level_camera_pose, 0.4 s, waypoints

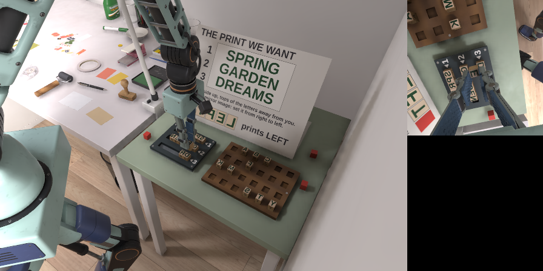R -49 592 573, 1 100 0, -55 0 -83, 17. Base. Camera 673, 0 71 70, 100 1 0
R488648393501600500445500417017 B500500500

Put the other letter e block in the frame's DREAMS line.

R478650395501600499445500417000
